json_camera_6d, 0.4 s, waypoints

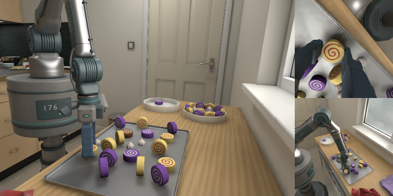R -187 158 625, -3 97 23, -17 -23 96, 49. Base. Camera 335, 3 -97 -23
{"arm": {"position": [-0.187, 0.158, 0.625], "rotation": [-0.985, 0.014, -0.170, -0.169, -0.232, 0.958], "gripper": 0.049}, "base": [0.000, 0.000, 0.000]}

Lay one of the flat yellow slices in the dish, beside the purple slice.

{"arm": {"position": [-0.185, 0.105, 0.616], "rotation": [-0.985, 0.014, -0.170, -0.169, -0.233, 0.958], "gripper": 0.049}, "base": [0.000, 0.000, 0.000]}
